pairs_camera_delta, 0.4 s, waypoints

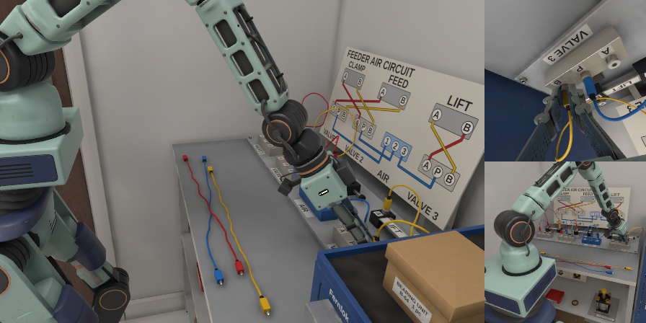R 238 153 701, 58 79 22, 22 -41 89, 12. Base. Camera 504, 2 -90 -43

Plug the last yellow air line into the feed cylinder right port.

position x=-1 y=-1 z=-1 rotation rx=+0.0 ry=+0.0 rz=+0.1 grip=+15 | base forward=+0 left=+0 turn_left=+0.0
